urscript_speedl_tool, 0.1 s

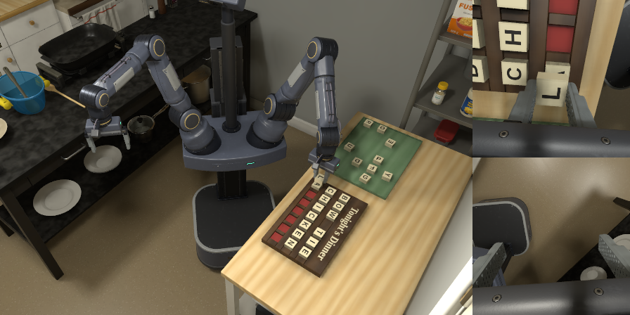R -465 1039 1062, 0 100 0, -99 0 -12, 110. L 313 1253 1093, 0 100 0, -79 0 61, 33. Base. Camera 1338, -1 72 69, 100 2 0

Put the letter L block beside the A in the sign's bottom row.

speedl(in_tool([0.000, 0.000, 0.000, 0.00, 0.00, 0.00]), a=5) # right
rq_move(0) # right
speedl(in_tool([0.140, 0.024, 0.057, 0.00, 0.00, 0.00]), a=5) # left
rq_move(200) # left
set_base([0.000, 0.000, 0.00])
